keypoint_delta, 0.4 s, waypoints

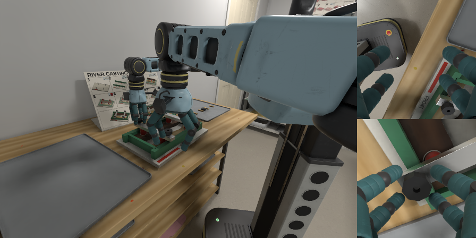R -164 279 640, 0 100 0, 44 0 -90, 29, tips 18 -23 131, 19 23 131, -19 23 131, -19 -22 131. L -7 205 351, 0 100 0, -95 0 32, 56, tips 19 36 131, 19 -36 131, -19 -36 131, -19 36 131. Base. Camera 376, 1 39 92, 100 -4 0

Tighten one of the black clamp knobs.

R500500500483499460517499542t500505500i500492500m500495500r500505500 L500500500496500501504500498i500500500m500500500r500500500 B500500500
